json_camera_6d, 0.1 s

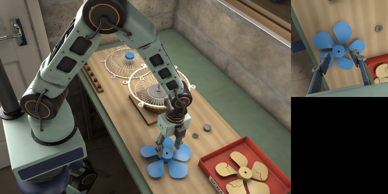R 87 191 993, -5 71 70, 88 -30 36, 66. Base. Camera 913, 5 -71 -70
{"arm": {"position": [0.087, 0.191, 0.993], "rotation": [-0.469, -0.639, 0.611, 0.882, -0.300, 0.363], "gripper": 0.066}, "base": [0.000, 0.000, 0.000]}

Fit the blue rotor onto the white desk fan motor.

{"arm": {"position": [0.083, 0.202, 1.004], "rotation": [-0.469, -0.639, 0.609, 0.882, -0.301, 0.363], "gripper": 0.066}, "base": [0.000, 0.000, 0.000]}
